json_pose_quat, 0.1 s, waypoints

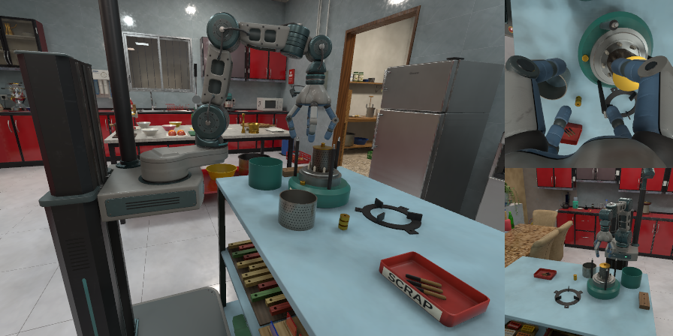R 532 -67 252, 0 0 -100, 87 -49 0, 92, tips 0 -56 157, 55 0 158, 0 55 157, -55 0 158. Base. Camera 72 -758 374, 33 90 -29, 94 -34 2
{"arm": {"position": [0.532, -0.067, 0.252], "rotation": [0.001, 0.863, 0.505, 0.002], "gripper": 0.092, "thumb": [0.000, -0.056, 0.157], "index": [0.055, 0.000, 0.158], "middle": [0.000, 0.055, 0.157], "ring": [-0.055, 0.000, 0.158]}, "base": [0.000, 0.000, 0.000]}

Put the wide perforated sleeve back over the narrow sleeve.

{"arm": {"position": [0.507, -0.083, 0.237], "rotation": [0.000, 0.863, 0.506, 0.002], "gripper": 0.093, "index": [0.057, 0.000, 0.158], "middle": [0.000, 0.057, 0.157]}}
